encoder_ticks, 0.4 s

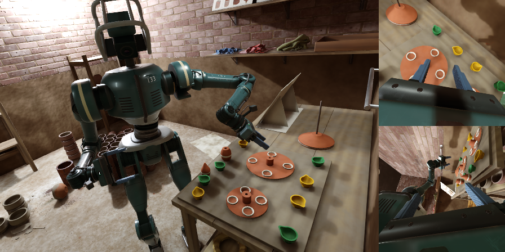R joints -33 8 17 125 -68 88 -16, 234 -128 184, 19 98 11, 35 3 -93, 110. L joints 48 74 -67 129 -152 103 114, 395 424 178, 35 64 -69, 89 -46 2, 56. Torso joints 412. Base. Camera 1008 -94 655, -86 28 -43, 37 92 -13
1671,2138,2240,3465,1271,3045,1863,110,2592,2886,1287,3515,318,3223,3347,56,412,0,0,2048

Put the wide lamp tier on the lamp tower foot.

1671,2138,2240,3466,1272,3044,1864,110,2550,2856,1238,3361,337,3233,3530,56,412,0,0,2048
